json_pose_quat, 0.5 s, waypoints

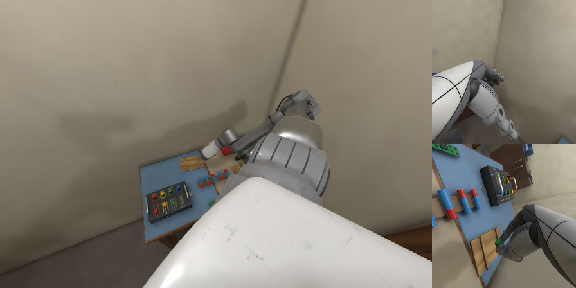R 444 -486 113, 52 -14 -84, 25 97 0, 0, tips 17 39 134, 18 62 135, 7 48 68, -11 46 61. L 281 416 756, 50 -55 -67, -80 -60 -11, 104, tips 9 10 133, 25 -112 135, 7 -113 135, -11 -113 131. Base. Head -58 47. Camera 95 -67 822, 36 -57 -74, -84 -54 0
{"right": {"position": [0.444, -0.486, 0.113], "rotation": [0.280, 0.120, 0.952, -0.037], "gripper": 0.000, "thumb": [0.017, 0.039, 0.134], "index": [0.018, 0.062, 0.135], "middle": [0.007, 0.048, 0.068], "ring": [-0.011, 0.046, 0.061]}, "left": {"position": [0.281, 0.416, 0.756], "rotation": [0.136, 0.807, -0.429, 0.383], "gripper": 0.104, "thumb": [0.009, 0.010, 0.133], "index": [0.025, -0.112, 0.135], "middle": [0.007, -0.113, 0.135], "ring": [-0.011, -0.113, 0.131]}, "base": [0.000, 0.000, 0.000], "head": [-1.004, 0.828]}

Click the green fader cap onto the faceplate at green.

{"right": {"position": [0.435, -0.294, 0.112], "rotation": [0.275, 0.226, 0.932, -0.067], "thumb": [0.020, 0.058, 0.127], "index": [0.021, 0.043, 0.127]}, "left": {"position": [0.281, 0.417, 0.756], "rotation": [0.137, 0.807, -0.429, 0.383]}}
